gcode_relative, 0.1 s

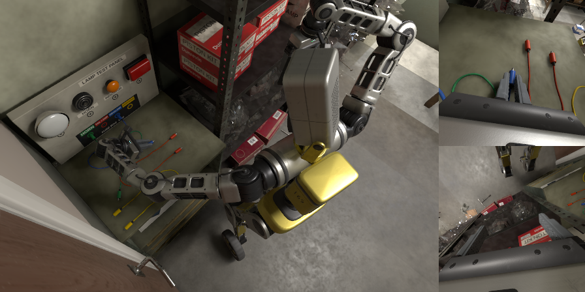R 301 -144 419, 2 2 -100, 0 100 2, 110. L 491 393 17, 7 -76 -64, -100 -10 0, 12. Base. Camera -114 488 1094, 36 -30 -89, -54 -84 7

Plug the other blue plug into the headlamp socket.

T2 G91 G1 X-0.2 Y0.4 Z14.3 A0.3 B0.0 C1.2 S0.0
